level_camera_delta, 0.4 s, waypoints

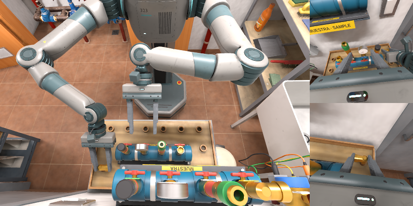R -261 732 37, -1 68 -73, -100 0 2, 50. L -65 546 153, -3 61 -79, -100 -2 2, 73. Base. Camera 796, -4 90 43, 100 4 0

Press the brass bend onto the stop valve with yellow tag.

R501454518500500501490 L605493540500499499500 B500500500
